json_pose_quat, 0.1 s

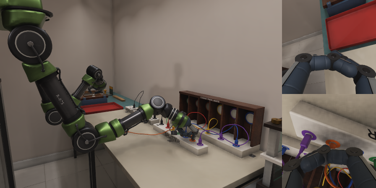R 710 -330 41, 58 -9 -81, -29 91 -31, 0, tips 0 -7 143, 12 -22 97, -12 13 143. L 447 388 176, -9 82 -57, 90 -17 -39, 0, tips 0 11 146, 12 21 97, -12 -25 147. Base. Camera 82 -947 419, 48 86 -19, 87 -49 0
{"right": {"position": [0.710, -0.330, 0.041], "rotation": [0.291, -0.189, 0.932, -0.105], "gripper": 0.000, "thumb": [0.000, -0.007, 0.143], "index": [0.012, -0.022, 0.097], "middle": [-0.012, 0.013, 0.143]}, "left": {"position": [0.447, 0.388, 0.176], "rotation": [0.411, -0.736, -0.494, -0.214], "gripper": 0.000, "thumb": [0.000, 0.011, 0.146], "index": [0.012, 0.021, 0.097], "middle": [-0.012, -0.025, 0.147]}, "base": [0.000, 0.000, 0.000]}

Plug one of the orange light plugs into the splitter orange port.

{"right": {"position": [0.710, -0.330, 0.037], "rotation": [0.286, -0.184, 0.934, -0.107], "thumb": [0.000, 0.010, 0.134], "middle": [-0.012, -0.011, 0.130]}, "left": {"index": [0.012, 0.022, 0.098], "middle": [-0.012, -0.025, 0.146]}}
